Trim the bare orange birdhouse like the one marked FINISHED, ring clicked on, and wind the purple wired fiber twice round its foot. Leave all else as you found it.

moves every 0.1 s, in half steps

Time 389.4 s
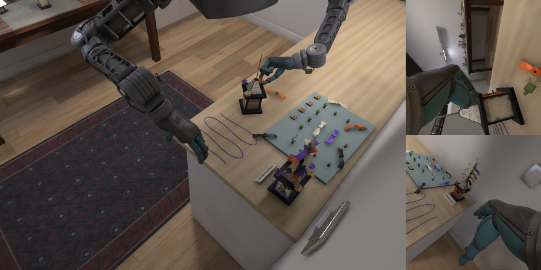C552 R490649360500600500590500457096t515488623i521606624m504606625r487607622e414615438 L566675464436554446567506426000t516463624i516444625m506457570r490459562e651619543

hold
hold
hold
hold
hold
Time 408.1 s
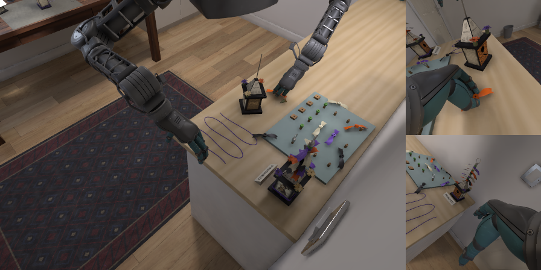C552 R490649360500600500590500457096t515488623i521606624m504606625r487607622e414615438 L588697473482596521556492582009t515468625i524443626m506444626r490460566e655610549

Lr500500497
Lt500496499
hold
hold
L500496500
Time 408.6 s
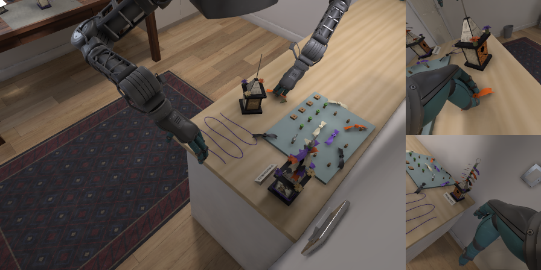C552 R490649360500600500590500457096t515488623i521606624m504606625r487607622e414615438 L588697473483596521556492582008t515466624i524443625m506443625r490460563e655610549

L500490500
L498476499499504502500
L495460496494510504500
L490444489487520509500
L480432482477532516500
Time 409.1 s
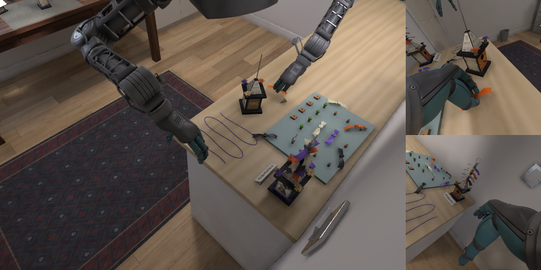C552 R490649360500600500590500457096t515488623i521606624m504606625r487607622e414615438 L587689472481596518563498578008t515466624i524443625m506444625r490460563e658605547

L471426476468544523500
L469422473463552527500
L466416469458556529500
L465410471455556530500e492526488
L464402473455554532500e487538485
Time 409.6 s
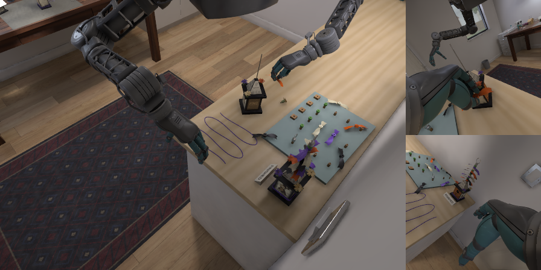C552 R491649360500600500590500457096t515488623i521606624m504606625r487607622e414615438 L578667464463593498586535536008t515466624i524443625m506444625r490460563e661603543

L466394474456554533500
L467386472456552533500
L462380472458552529500
L457376474462554520500
L451378473467556509500
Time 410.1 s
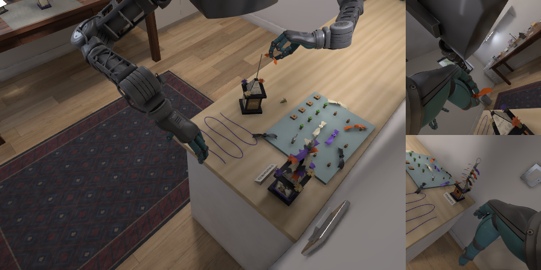C552 R490649360500600500590500457096t515488623i521606624m504606625r487607622e414615438 L567636456437577490577559476007t515466624i524443625m506444625r490460563e656619529

L446392473476558496500
L445410475480556480500
L446434480486554463500
L447458487489552451500
L455486493493548444500
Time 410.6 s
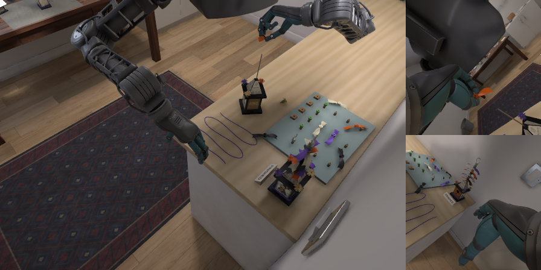C552 R491649360500600500590500457096t515488623i521606624m504606625r487607622e414615438 L553615451455589507563537431007t515466624i524443625m506444625r490460563e646623478

L466510498495542438500
L479534503498538437500e449422385
L488548508500534438500e464402405
L497554507502526448500e473406428
L502550505502518461500e477422450
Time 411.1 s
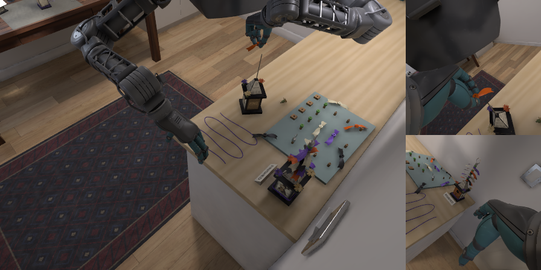C552 R490649360500600500590500457096t515488623i521606624m504606625r487607622e414614438 L550624452512599512547505412007t515466624i524443625m506444625r490460563e633601448

L503536503502510477500e487448470
L501520503501504489500e491472485
Le498488495
hold
L500500500
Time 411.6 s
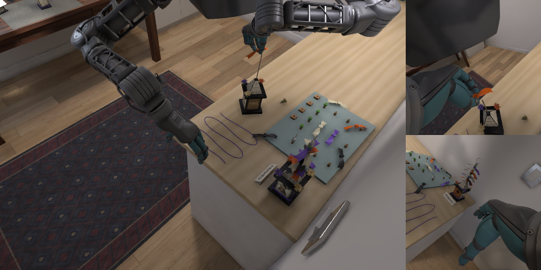C552 R490649360500600500590500457096t515488623i521606624m504606625r487607622e414615438 L551630453524596512543501410007t515466624i524443625m506444625r490460563e631594444

hold
hold
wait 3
L505502498
L512504497498502499500
L517506497
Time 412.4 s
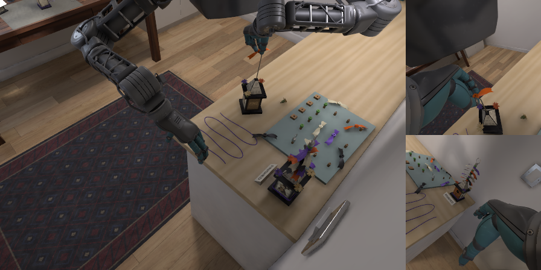C552 R490649360500600500590500457096t515488623i521606624m504606625r487607622e414615438 L552630453523597512542501409007t515466624i524443625m506444625r490460563e632594445

L519508498499500497500
L512508499
L504508502
L499508502
L499508502
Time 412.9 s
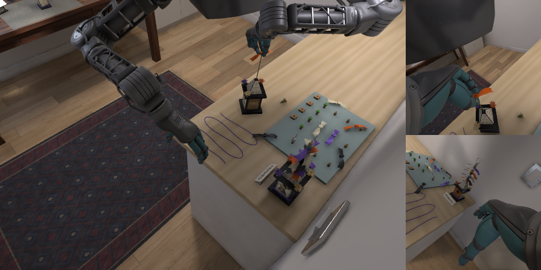C552 R490649360500600500590500457096t515488623i521606624m504606625r487607622e414615438 L554632453525596511542500409007t515466624i524443625m506444625r490460563e634594446

hold
L500504500
hold
hold
hold
